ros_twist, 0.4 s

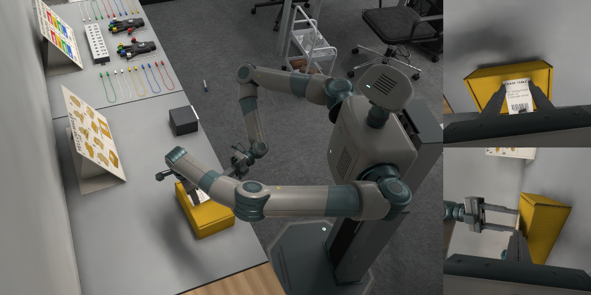R 574 -84 98, 81 56 -17, -16 -6 -99, 0. L 660 -46 99, -20 -7 -98, 34 -94 -1, 62. Base. Camera 708 870 1427, -11 -65 -75, -99 12 4

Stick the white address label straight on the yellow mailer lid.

right_twist: {linear: {x: -0.001, y: 0.000, z: -0.001}, angular: {x: 0.00, y: 0.00, z: 0.00}}
right_gripper: {position: 0.012}
left_twist: {linear: {x: 0.000, y: 0.000, z: -0.008}, angular: {x: 0.00, y: -0.01, z: 0.00}}
left_gripper: {position: 0.048}
cmd_vel: {linear: {x: 0.000, y: 0.000}, angular: {z: 0.000}}
